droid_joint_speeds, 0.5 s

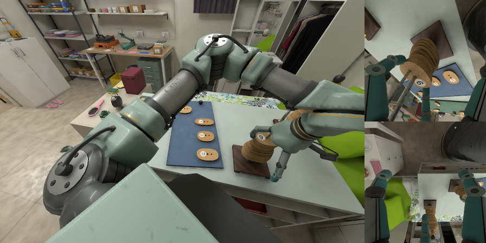R joints 143 43 -118 71 -119 148 54, 465 -369 431, 0 0 -100, 0 100 0, 142, tips 0 -82 147, 71 41 147, -71 41 147. L joints 107 7 -97 104 -129 114 -92, 475 -2 173, 30 18 -94, -81 -47 -35, 130, tips 0 112 126, 46 -26 146, -48 -25 147. Torso joints 304. Base. Head 43 45. Camera 85 54 542, 51 48 -71, 68 -73 0

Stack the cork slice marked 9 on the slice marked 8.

[0.00, 0.00, 0.00, 0.00, 0.00, 0.00, 0.00, 0.00, 0.000, 0.000, 0.000, 0.000, 0.000, 0.000, 0.000, 0.000, 0.000, 0.00, 0.00, 0.00, 0.00, 0.00, 0.00, 0.00, 0.00, 0.000, 0.000, 0.000, 0.088, -0.030, 0.003, -0.089, -0.032, 0.002, 0.000, 0.000, 0.000, 0.000, 0.00, 0.00]
